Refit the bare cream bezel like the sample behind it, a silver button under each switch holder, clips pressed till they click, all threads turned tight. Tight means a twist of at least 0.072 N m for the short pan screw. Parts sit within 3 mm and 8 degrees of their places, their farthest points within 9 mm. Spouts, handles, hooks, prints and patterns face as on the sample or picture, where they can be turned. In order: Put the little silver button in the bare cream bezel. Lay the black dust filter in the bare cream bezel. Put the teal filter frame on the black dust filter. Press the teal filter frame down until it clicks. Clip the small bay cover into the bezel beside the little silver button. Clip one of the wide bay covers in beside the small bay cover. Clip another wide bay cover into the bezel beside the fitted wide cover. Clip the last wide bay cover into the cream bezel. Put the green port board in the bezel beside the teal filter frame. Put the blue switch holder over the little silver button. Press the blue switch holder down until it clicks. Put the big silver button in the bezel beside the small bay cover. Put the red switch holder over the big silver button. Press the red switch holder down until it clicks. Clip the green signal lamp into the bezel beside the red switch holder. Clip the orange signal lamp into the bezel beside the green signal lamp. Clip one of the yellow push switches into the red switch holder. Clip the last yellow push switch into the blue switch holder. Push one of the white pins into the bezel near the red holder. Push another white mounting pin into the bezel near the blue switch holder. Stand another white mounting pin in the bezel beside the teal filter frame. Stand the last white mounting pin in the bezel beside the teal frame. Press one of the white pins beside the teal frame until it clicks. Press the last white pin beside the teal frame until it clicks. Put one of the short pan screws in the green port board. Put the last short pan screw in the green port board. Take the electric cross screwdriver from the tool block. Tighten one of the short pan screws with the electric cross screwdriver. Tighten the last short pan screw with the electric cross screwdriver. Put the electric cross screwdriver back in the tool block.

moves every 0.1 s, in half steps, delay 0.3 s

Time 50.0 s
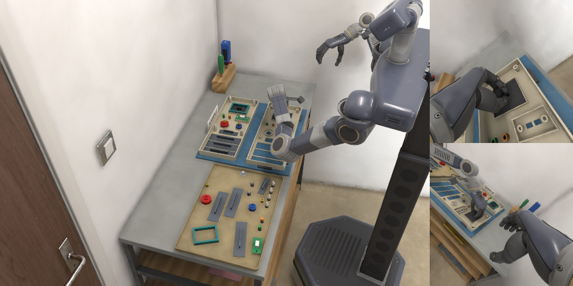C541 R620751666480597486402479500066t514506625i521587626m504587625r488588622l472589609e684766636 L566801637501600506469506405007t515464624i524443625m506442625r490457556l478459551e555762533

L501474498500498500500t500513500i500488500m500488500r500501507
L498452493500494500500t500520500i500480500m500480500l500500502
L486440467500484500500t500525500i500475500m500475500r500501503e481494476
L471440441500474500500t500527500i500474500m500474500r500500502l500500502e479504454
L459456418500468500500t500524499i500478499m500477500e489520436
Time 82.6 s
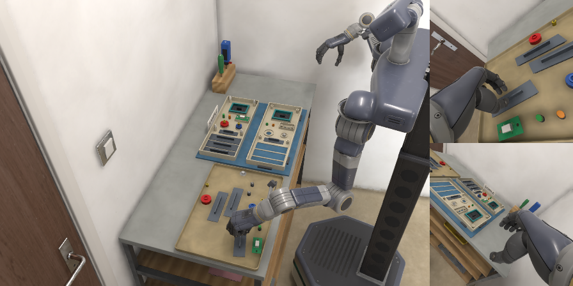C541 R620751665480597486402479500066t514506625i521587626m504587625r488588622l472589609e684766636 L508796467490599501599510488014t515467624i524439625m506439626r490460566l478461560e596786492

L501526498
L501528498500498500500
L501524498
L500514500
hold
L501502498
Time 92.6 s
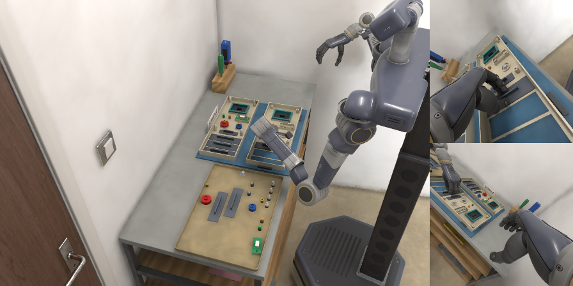C541 R620751666480597486402479500066t514506625i521587626m504587625r488588622l472589609e684766636 L548801583502600510464510407014t515468625i523439626m507439626r490459562l478460556e574781496

Lr500500502l500500502
Ll500500502
Lr500501501
L501500496
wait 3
L500474497500496500500t500501500
L498450493500492500500
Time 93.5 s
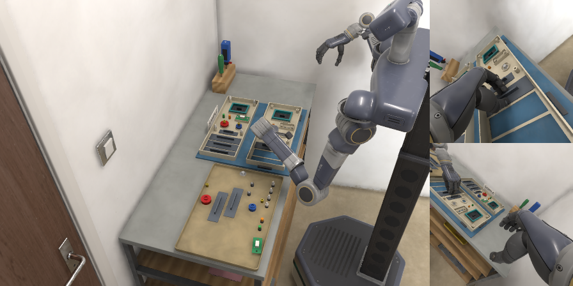C541 R620751666480597486402479500066t514506625i521587626m504587625r488588622l472589609e684766636 L548801583502600510464510407013t515467625i523439626m507439626r490460566l478461560e574781496

L487442478500480500500
L475448461500470500500
L463460445500464500500
L455476436500462500500
L452488433500462500500
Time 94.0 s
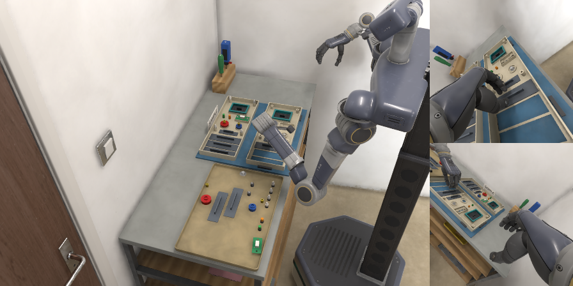C541 R620751666480597486402479500066t514506625i521587626m504587625r488588622l472589609e684766636 L546792580501600510475509404014t515468625i523439626m507439626r490460566l478461560e572781496

L452494433500464500500
L452496430500464500500
L452498430500464500500e520506488
L450500432498464499500e517504489
L450500432498462499500e515502494
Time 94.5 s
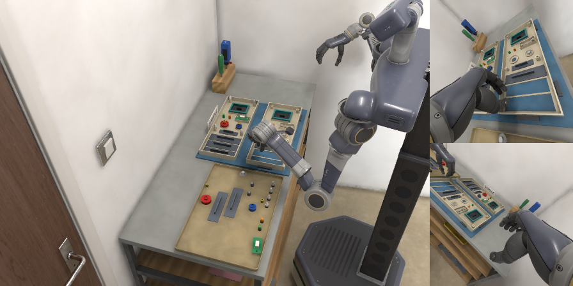C541 R620751665480597486402479500066t514506625i521587626m504587625r488588622l472589609e684766636 L533787563498599510509510401014t515468625i523439626m507439626r490460566l478461560e580783493

L453500432500462500500e514502496
L453500432500464500500
L452500433500464500500
L450500432500462500500
L450500432500462500500
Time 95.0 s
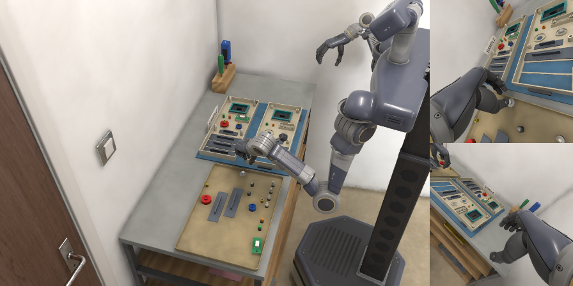C541 R620751665480597486402479500066t514506625i521587626m504587625r488588622l472589609e684766636 L519787545495600509543510410014t515468625i523439626m507439626r490460566l478461560e585784491

L452498433500464500500
L450500432499464502500
L452502430499462502500
L453504432500462500500
L453508434500464500500
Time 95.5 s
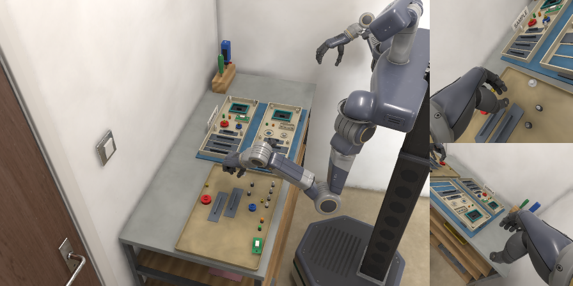C541 R620751665480597486402479500066t514506625i521587626m504587625r488588622l472589609e684766636 L505787527493600507571510430014t515468625i523439626m507439626r490460566l478461560e585784490

L454518437500464500500
L458528441500466500500
L471538457499474502500
L484540476500482503500
L495528490
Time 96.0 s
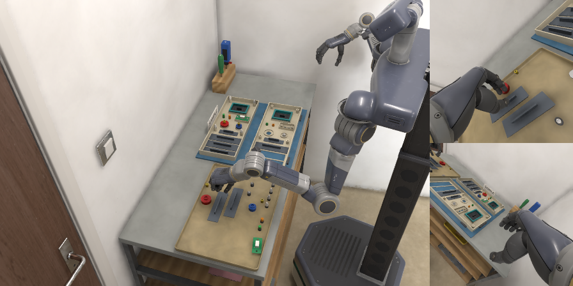C541 R620751665480597486402479500066t514506625i521587626m504587625r488588622l472589609e684766636 L492790509492600504591509459014t515468625i523439626m507439626r490460566l478461560e583783488

hold
L501500498
hold
L501500498
L501510498
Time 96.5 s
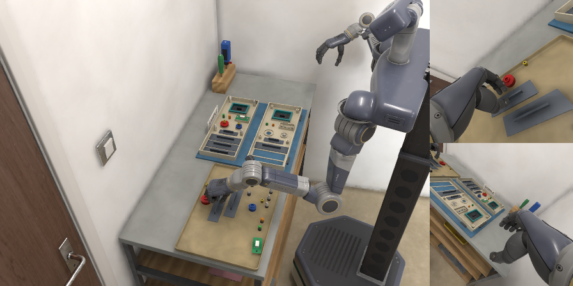C541 R620751665480597486402479500066t514506625i521587626m504587625r488588622l472589609e684766636 L488797504490599503595510469014t515468625i523439626m507439626r490460566l478461560e585784490

L501522498
L501528498
L501524498
L503514500
hold
hold
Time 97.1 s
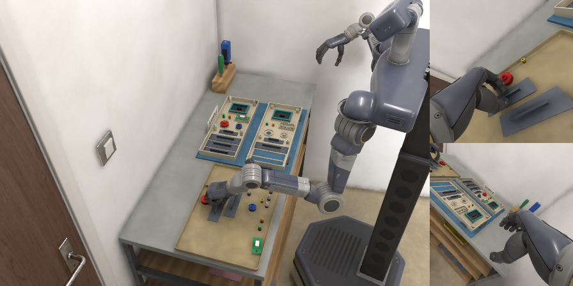C541 R620751665480597486402479500066t514506625i521587626m504587625r488588622l472589609e684766636 L488801504490599503595510469014t515468625i523439626m507439626r490460566l478461560e587785491

Lt500495500i500505500m500505500
Lt500494500i500506500m500506500
Lt500494500i500507500m500506500
Lt500494499i500507499m500506499
Lt500494499m500503499
Lt500495498m499503498
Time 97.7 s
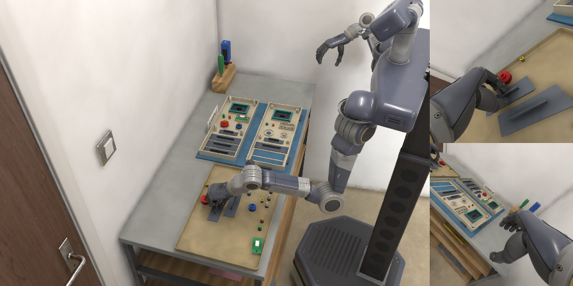C541 R620751665480597486402479500066t514506625i521587626m504587625r488588622l472589609e684766636 L488802504490599503595510469007t515465625i524443626m507443626r490460566l478461560e588785491

Lt501486495i498507497m499506497r500499498l501500498
Lt502479491i497511495m499510495r500500497
Lt503477490i497512495m499511494r500500497l501500497
L501496498r500500497
L501480498r500500497l500500498e490496487
L502458501500502500500r500500497l500500498
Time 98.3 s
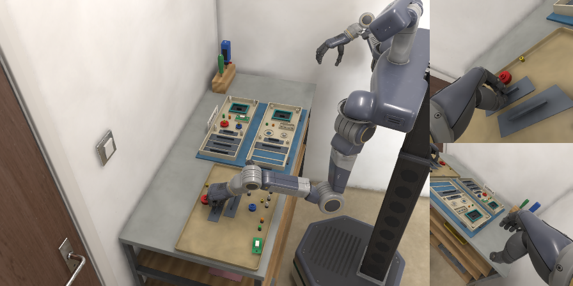C541 R620751665480597486402479500066t514506625i521587626m504587625r488588622l472589609e684766636 L488803504490599503595510469000t515460624i524447626m506447625r490460564l479461558e588785491

L511442509500514500500
L520438522500528500500r500500497l500499498
L532448537500534500500
L541464548500536500500r500499498l500499498
L546478554500538500500
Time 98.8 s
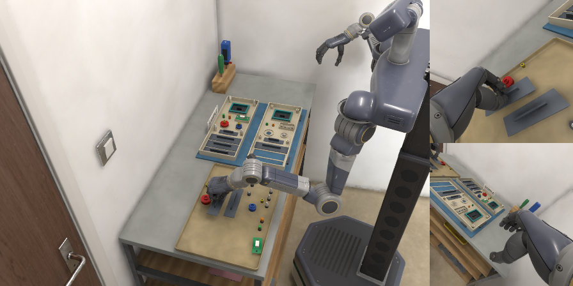C541 R620751665480597486402479500066t514506625i521587626m504587625r488588622l472589609e684766636 L490793506490599504592510462000t515460624i524447626m506447625r490460560l479460555e585784488

L547486556501538498500r500499499l500499498
L549492557501538498500
L549496557500538500500i496512495r499499499
L549498557500536500500
L549498557501536498500
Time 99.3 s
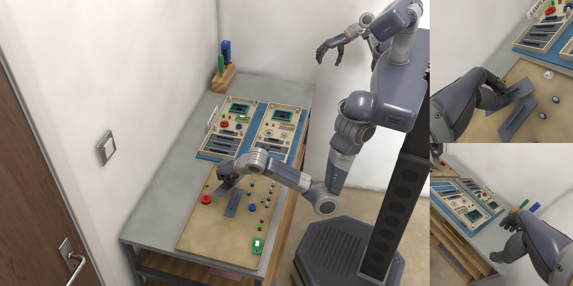C541 R620751665480597486402479500066t514506625i521587626m504587625r488588622l472589609e684766637 L501786520492599506574510433000t515460624i524447626m506447625r491459557l478459552e583783487

L547500556501538498500m500510495r500498499
L547500556501538498500
L547500556502536501500e496498499
L549498557502538501500e493496496
L547498556501538498500
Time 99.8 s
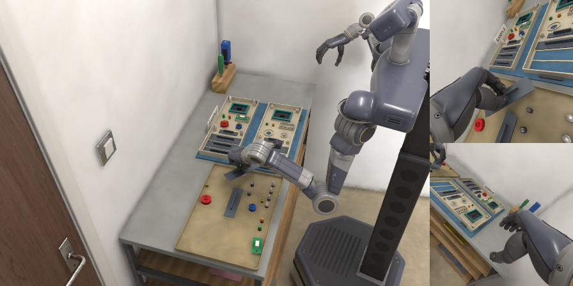C541 R620751665480597486402479500066t514506625i521587626m504587625r488588622l472589609e684766637 L514786536495600508546510412000t515460624i523447626m506447625r490457556l478458551e584784489

L547500556501538498500
L549500557500536500500
L549500557500536500500
L549504557500538500500
L546508554501538498500
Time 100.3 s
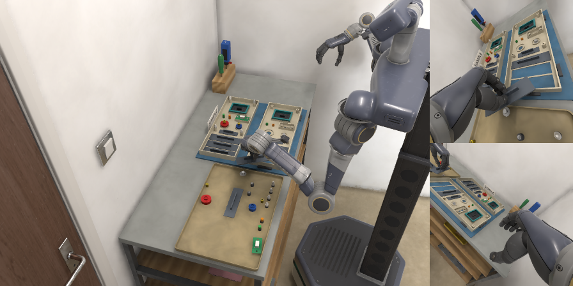C541 R620751665480597486402479500066t514506625i521587626m504587625r488588622l472589609e684766636 L528786552499600510512510401000t515460624i523447626m507447625r490457556l478458551e581783489

L544514553501536498500
L542522549502534501500
L533532538502526501500
L522536524501516498500
L511524509501508498500
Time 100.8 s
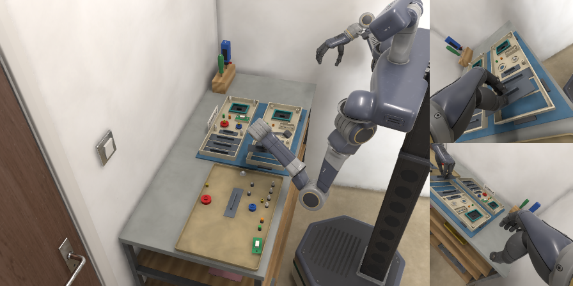C541 R620751665480597486402479500066t514506625i521587626m504587625r488588622l472589609e684766636 L540788567502600509478509403000t515460624i523447626m507447625r490457556l478458551e575781492

L504508501
hold
hold
L498510496
L497522497501500498500
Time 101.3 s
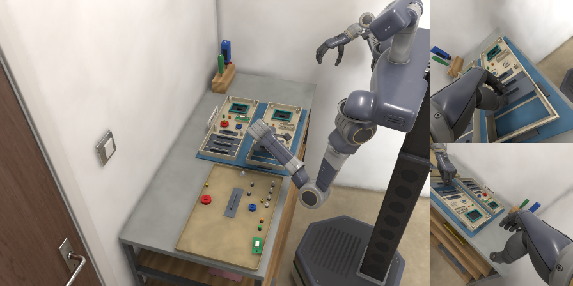C541 R620751665480597486402479500066t514506625i521587626m504587625r488588622l472589609e684766636 L544794572504599509467510406000t515460624i523447626m507447625r490457556l478458551e575782494

L498526499
L500522497
L500516497t502479491
L500510497
L500506500
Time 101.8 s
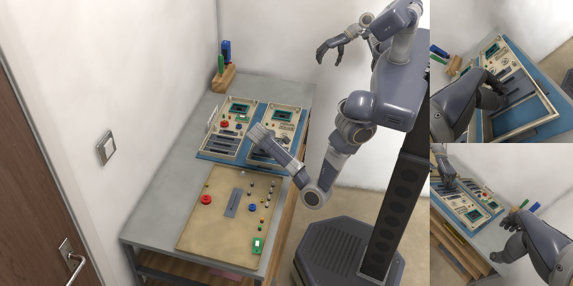C541 R620751666480597486402479500066t514506625i521587626m504587625r488588622l472589609e684766636 L544799572505599510467511406000t515460624i523447626m507447625r490457556l478458551e577782494

L500506500
L500506497
L502506494
L501506496
L500506497
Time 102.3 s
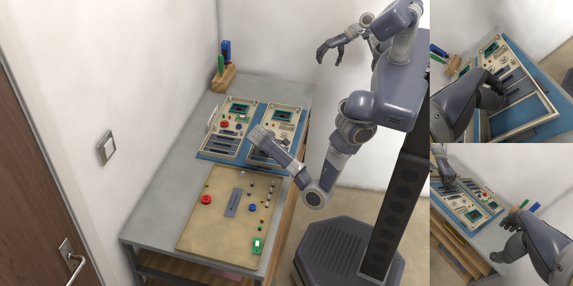C541 R620751665479597486402479500066t514506625i521587626m504587625r488588622l472589609e684766636 L544801572504599510467511406000t515460624i523447626m507447625r490457556l478458551e579783494

hold
hold
L500500497
L500492497
L500486497
L501482498e485494493
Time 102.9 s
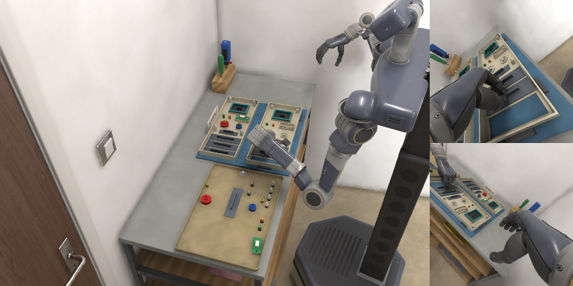C541 R620751665479597486402479500066t514506625i521587626m504587625r488588622l472589609e684766636 L544801572504599510467511406000t515460624i523447626m507447625r490457556l478458551e579783494

L501486498
hold
hold
hold
L503506497
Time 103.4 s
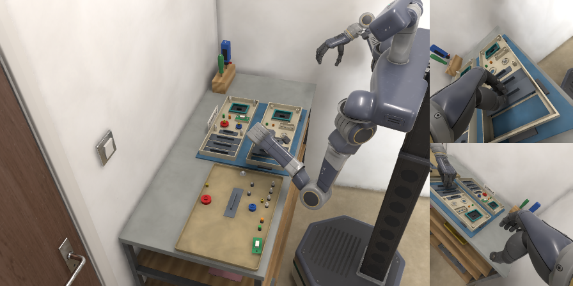C541 R620751665480597486402479500066t514506625i521587626m504587625r488588622l472589609e684766636 L544798572504599510467511406000t515460624i523447626m507446625r490457556l478458551e576782493

L503510497502498501500
L503510497
L501508498
L500506500
L499504502
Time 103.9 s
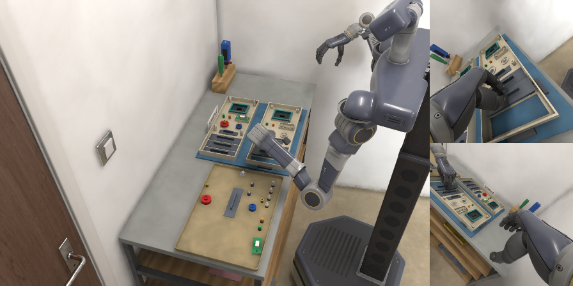C541 R620751665480597486402479500066t514506625i521587626m504587625r488588622l472589609e684766636 L544799572504599510468511406000t515460624i523447626m507446625r490457556l478458551e578782493

L500502497
L504502493
L504502495
L501502498
hold
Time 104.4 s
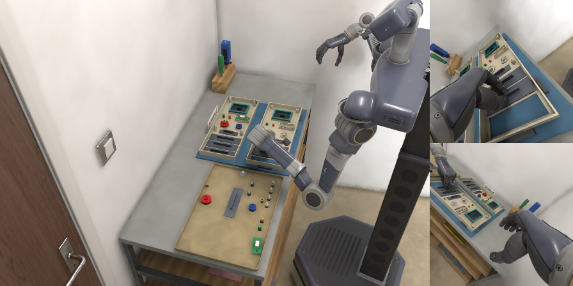C541 R620751665480597486402479500066t514506625i521587626m504587625r488588622l472589609e684766636 L544801572504599511468511406000t515460624i523447626m507446625r490457556l478458551e579783493

hold
L500508497t504467483i496519491m498517490r500500501
L500514497t508453467i494527484m497525483
L501518496t509452465
L500522494r500500499
L500522494m498525483
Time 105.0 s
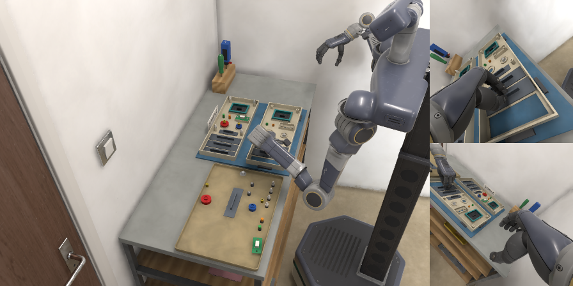C541 R620751665479597486402479500066t514506625i521587626m504587625r488588622l472589609e684766636 L544801572504599511468511406000t515460624i523447626m506447625r490457556l478458551e579783493

Lt509452464i493527484
hold
hold
L501510498
L501500498t506462477i495521489m498520488
L501498498t502485494i498508497m499507496
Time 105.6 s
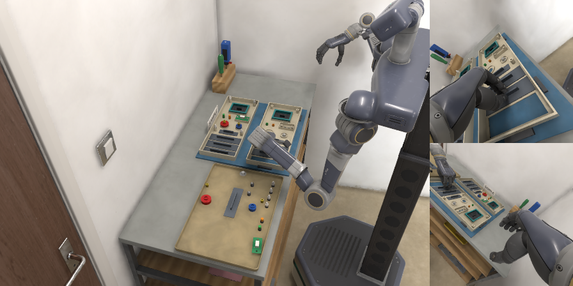C541 R620751665479597486402479500066t514506625i521587626m504587625r488588622l472589609e684766636 L544801572503599512468512406000t515458623i524447625m506447625r490457556l478458551e580783493

Lt500501500i500499500m500499500
Lt500502500i500498500m500498500
Lt500502500i500497500m500497500
L501500498t500503500i500496500m500496500
Lt500505500i500494500m500495500r500502503l501502502
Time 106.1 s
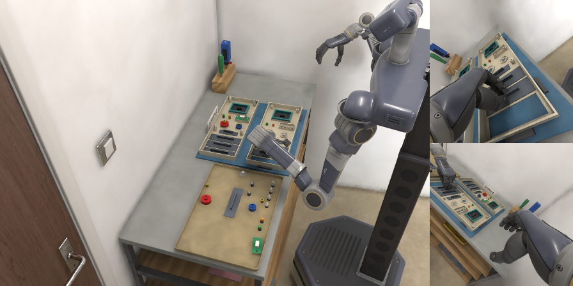C541 R620751666480597486402479500066t514506625i521587626m504587625r488588622l472589609e684766637 L544801572504599511468511406001t515461624i524445626m506445625r490457556l478458551e579783493

Li500496500r500503504l501502506
Lr500501505l500501504
Lt500501501r500501503l500501503
Lr500500502l500500502
Lr500500502
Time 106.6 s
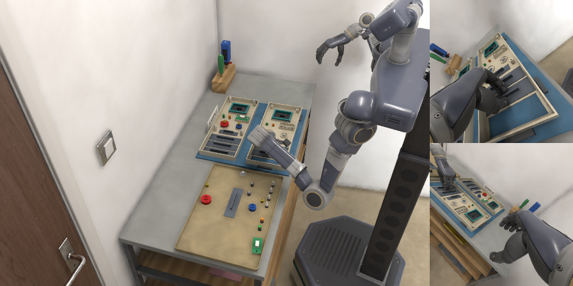C541 R620751665480597486402479500066t514506625i521587626m504587625r488588622l472589609e684766636 L544801572504599510468511406012t515466624i523439626m506439625r490459559l479460555e579783493

Lr500500502l500500502
Lr500500502
Lr500500502l500500502
L501496498r500500502l501500501
L501476498500496500500r500500502l501500501
L500456494500490500500t500501500
L493450484500480500500
L485454471500470500500
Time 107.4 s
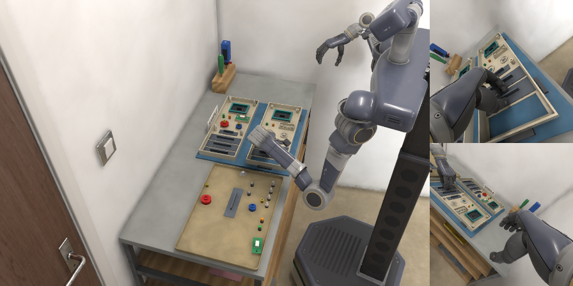C541 R620751665480597486402479500066t514506625i521587626m504587625r488588622l472589609e684766636 L544801572504599510468511406013t515467625i523439626m506439625r490459565l478461559e579783493

L477464459500464500500
L472474450500464500500
L468484444500464500500
L467490443500464500500
L467494443498464499500
